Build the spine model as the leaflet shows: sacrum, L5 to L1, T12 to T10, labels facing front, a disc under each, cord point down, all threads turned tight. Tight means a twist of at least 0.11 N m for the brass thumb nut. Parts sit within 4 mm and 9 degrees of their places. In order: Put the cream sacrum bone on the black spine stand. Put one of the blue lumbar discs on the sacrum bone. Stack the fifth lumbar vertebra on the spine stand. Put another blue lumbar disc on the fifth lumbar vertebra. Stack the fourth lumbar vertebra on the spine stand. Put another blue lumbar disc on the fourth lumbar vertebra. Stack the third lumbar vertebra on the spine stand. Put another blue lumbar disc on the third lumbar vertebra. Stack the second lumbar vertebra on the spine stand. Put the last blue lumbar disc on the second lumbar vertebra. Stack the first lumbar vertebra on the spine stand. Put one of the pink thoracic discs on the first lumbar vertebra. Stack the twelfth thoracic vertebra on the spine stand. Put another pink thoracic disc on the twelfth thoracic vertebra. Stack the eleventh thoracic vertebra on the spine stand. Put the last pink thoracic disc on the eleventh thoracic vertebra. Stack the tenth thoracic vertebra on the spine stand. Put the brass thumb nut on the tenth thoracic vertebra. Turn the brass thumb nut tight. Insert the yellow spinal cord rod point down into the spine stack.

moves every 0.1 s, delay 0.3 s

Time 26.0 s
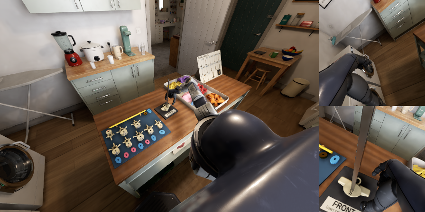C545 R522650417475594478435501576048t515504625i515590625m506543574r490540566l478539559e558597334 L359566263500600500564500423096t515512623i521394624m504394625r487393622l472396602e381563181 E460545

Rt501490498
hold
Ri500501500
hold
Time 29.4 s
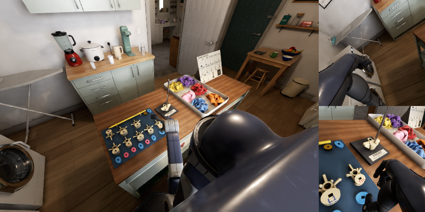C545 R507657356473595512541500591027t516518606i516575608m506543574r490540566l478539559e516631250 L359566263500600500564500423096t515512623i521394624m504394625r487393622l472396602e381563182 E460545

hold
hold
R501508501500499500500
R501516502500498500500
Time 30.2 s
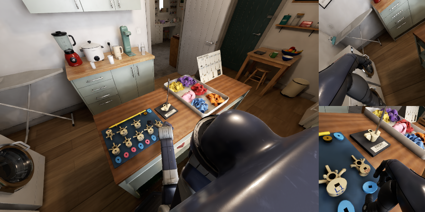C545 R505665353474596513545500589027t516518606i516575608m506543574r490540566l478539559e512628245 L359566263500600500564500423096t515512623i521394624m504394625r487393622l472396602e381563182 E460545

R501505499
hold
hold
R501503500t501508500i501492500
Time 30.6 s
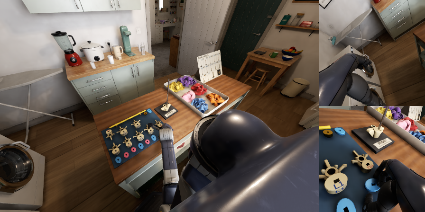C545 R505670354473595513543500590026t516518606i516575607m506543574r490540566l478539559e513628245 L359566263500600500564500423096t515512623i521394624m504394625r487393622l472396602e381563182 E460545

R501502500t500505501i500499500
Rt499504500i500496499m500500498r500500498l501500499
R500500499t500505499i501495498m500500497r500500497l501500497
R501496499t500506498i501493498m500500497r500500497
R501490500t500506498i501493498m500500497r500500497
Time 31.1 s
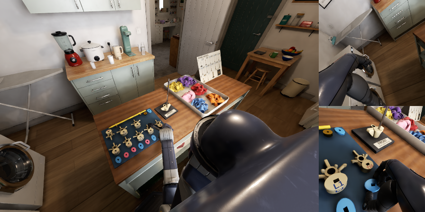C545 R505670353473596513543500590020t517523606i517571607m506543574r490540566l478539559e513628245 L359566263500600500564500423096t515512623i521394624m504394625r487393622l472396602e381563182 E460545

R502481501t500504499i500496499m500500497r500500497l500500498
R504473503500499500500t500502500i500498500m500500497l500500498e504505509
R510465509500496500500m500500497r500500497l500500498e513511521
R517459515500493500500m500500497l500501498e527517535
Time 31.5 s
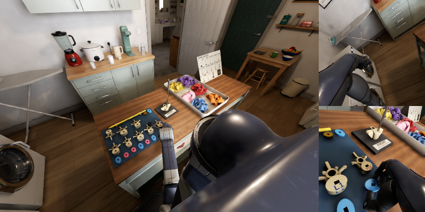C545 R505666353473596513544500590017t517524606i517569607m506544570r490540562l479539556e513628245 L359566263500600500564500423096t515512623i521394624m504394625r487393622l472396602e381563182 E460545

R521457518500491500500t500503499i500496499m500500497r500501498e541518547
R522457519500490501500m500501498l500501499
R521458520499490501500t501504499i501495499m500501498r500501499l500501498
R520459522499490500500t501505499i501494499m500501498r500501498
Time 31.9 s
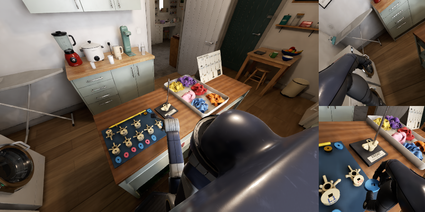C545 R511648359473596511535500594017t517524606i517569607m506544566r490540559l479540554e524634259 L359566263500600500564500423096t515512623i521394624m504394625r487393622l472396602e381563182 E460545

R517459526500490500500t500506498i501494498
R514460529500490500500t500505498l500501499e552475560
R511461532500490500500t500503499i501497499r499501499e542470556
R509462534500490501500r499501500e531467551
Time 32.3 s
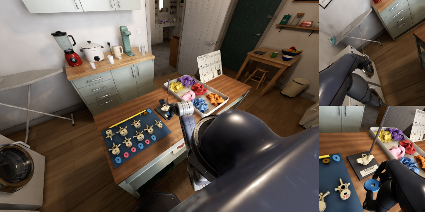C545 R518632367472596506523500597017t517524606i517569608m506545564r490541557l478541552e545635279 L359566263500600500564500423096t515512623i521394624m504394625r487393622l472396602e381563182 E460545

R506463536501490501500m500500501l501499501e522466547
R504464537501491500500t500504499i500496498e515465543
R502465538501491500500i500495498e510463540
R502466538501491501500t500505499i500494498m500500499l500500499
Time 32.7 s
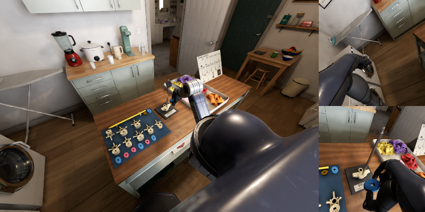C545 R523615381471596501508501600017t517524606i518569608m506545564r490542557l478542551e563623303 L359566263500600500564500423096t515512623i521394624m504394625r487393622l472396602e381563182 E460545

R502467537501491501500t500506498i501493497r500501499l500501499
R502469535501491500500t500507498
R502476527501493500500t500508498i501492497
R501484518500496500500
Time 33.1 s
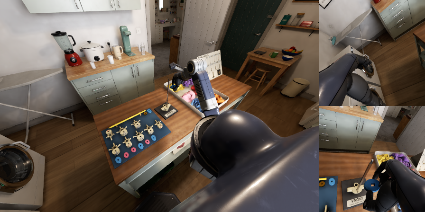C545 R523600398471596497493501600017t517524607i517569607m506545564r490542557l478541552e568606321 L359566263500600500564500423096t515512623i521394624m504394625r487393622l472396602e381563182 E460545

R501492508t500506498i501493498
R501498501501500500500i501494498m500500499r500500499
Rt500503499i500497499
Rm500500501r500499500
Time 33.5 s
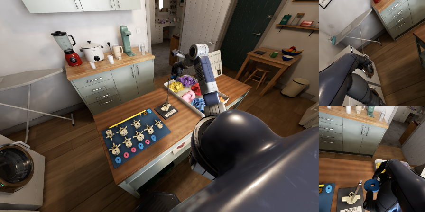C545 R524590409471596494484501599017t517525607i517569607m506545563r490543556l478542551e567593332 L359566263500600500564500423096t515512623i521394624m504394625r487393622l472396602e381563181 E460545

Rr500499501l500499501
Rm500500502
R496501499
R488501498
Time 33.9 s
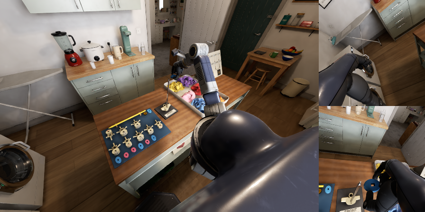C545 R524590409471596495484500599017t517524607i517569608m506545564r490542556l478542551e567593332 L359566263500600500564500423096t515512623i521394624m504394625r487393622l472396602e381563182 E460545

R483503497500499500500
R483506497
R489507497
R496507498
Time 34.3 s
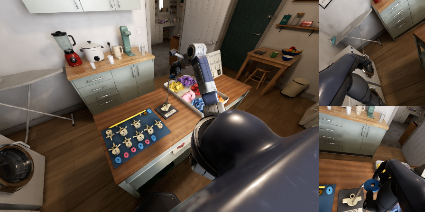C545 R520590409471596495484500599017t517524606i517569608m506545565r490542557l478541552e566593332 L359565263500600500564500423096t515512623i521394624m504394625r487393622l472396602e381563182 E460545

R500506499
hold
hold
hold
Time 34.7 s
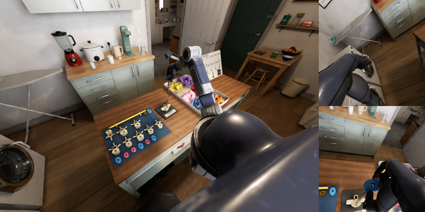C545 R516594408471596495484500599017t517524606i517569608m506545565r490542557l478541552e564595332 L359566263500600500564500423096t515512623i521394624m504394625r487393622l472396602e381563182 E460545

R501505499
R501509499
R500512499
R500513499e502506495
R501520499e503509493
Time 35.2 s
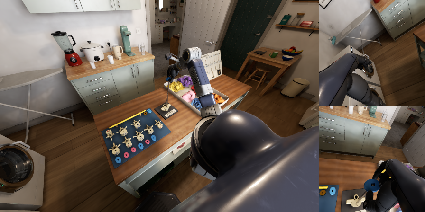C545 R516595408471596495484500599018t517524606i517569608m506545565r490542557l478541552e564596332 L359566263500600500564500423096t515512623i521394624m504394625r487393622l472396602e381563182 E460545

R501528499
R501540499
R500549499
R500553499
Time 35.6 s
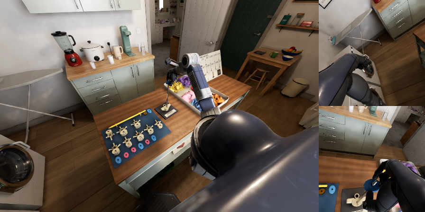C545 R516602408471596495484500599018t517524606i517569608m506545565r490542557l478541552e564599330 L359565263500600500564500423096t515512623i521394624m504394625r487393622l472396602e381563182 E460545

R501553499e496522480
R501553499
R501553500
R500553499i501496498r500500501l501500501
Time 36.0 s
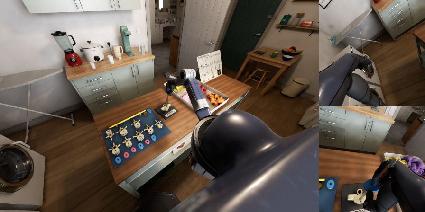C545 R516626408471596495483501599018t517524606i517569608m506545565r490542557l478541552e562612320 L359565263500600500564500423096t515512623i521394624m504394625r487393622l472396602e381563182 E460545

R500551499
R500544499t500504499i501495498r500501500l501500500
R501534499t500505499i501494498m500500499r500501499e497506493
R501521499t500504499i500495498r500501498l500501499
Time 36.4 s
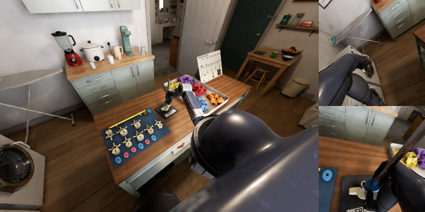C545 R516646408471596495483501599018t517524607i517569607m506545565r490542558l478541552e559618314 L359566263500600500564500423096t515512623i521394624m504394625r487393622l472396602e381563182 E460545

R501511499t500502499i500497499r500500499
R501505500t500501500i500499500r500499500l500500501
Rt500499500i500501500m500500501r500500501l500499501
Rt499498500i500502500r500500501
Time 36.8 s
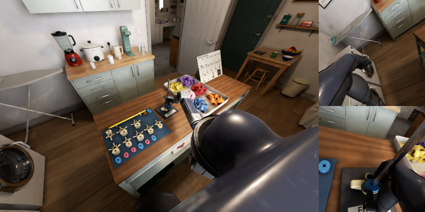C545 R516659408471596495483500599018t517524607i517569607m506545564r490543557l478542552e557621311 L359566263500600500564500423096t515512623i521394624m504394625r487393622l472396602e381563182 E460545

Rt499496501i500503500
Rt499495501i500504500
R500501499t497494500i499506500m500499504r500498503l501499502
Rt497494500i499504500m500499507r500498504l501499504
Rt500498499m500499507r500500504
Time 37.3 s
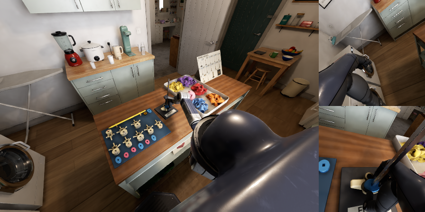C545 R516659408471596495484500599021t517522606i517571607m506545565r490543558l478541552e557621311 L359566263500600500564500423096t515512623i521394624m504394625r487393622l472396602e381563182 E460545

Rm500500505r500500504
R501500499t502501500m500500503l500500502
hold
Rr500500502l500500502
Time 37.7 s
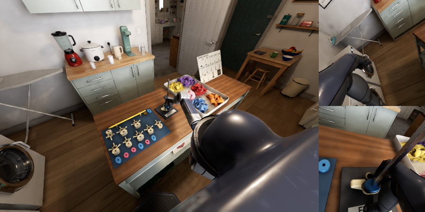C545 R516660408471596495484500599028t514517607i516576607m506543571r490541561l479540556e557622311 L359566263500600500564500423096t515512623i521394624m504394625r487393622l472396602e381563182 E460545

Rm500500501
hold
R501499500r500499501l500499501
R504492500
R509483500t499496502i499504503
R522477497500501500500t499495504i499506506
R532478491499503500500i499505505
